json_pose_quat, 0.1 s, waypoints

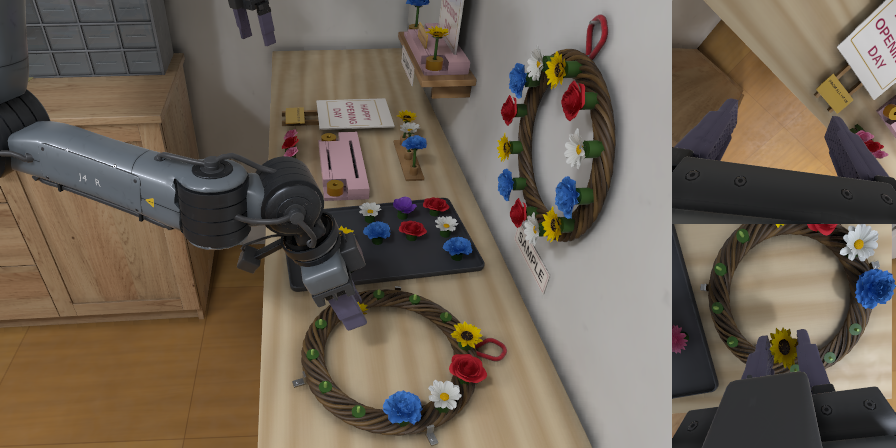R 301 -427 99, 35 -11 -93, -28 -96 0, 29. L 445 405 176, 14 -7 -99, 27 -96 11, 94. Base. Camera 74 -872 644, 33 71 -62, 91 -41 0
{"right": {"position": [0.301, -0.427, 0.099], "rotation": [0.028, 0.973, -0.138, 0.185], "gripper": 0.029}, "left": {"position": [0.445, 0.405, 0.176], "rotation": [0.046, 0.987, 0.142, 0.063], "gripper": 0.094}, "base": [0.000, 0.000, 0.000]}

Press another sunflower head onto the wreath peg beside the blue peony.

{"right": {"position": [0.277, -0.493, 0.096], "rotation": [0.019, 0.977, -0.108, 0.185], "gripper": 0.026}}
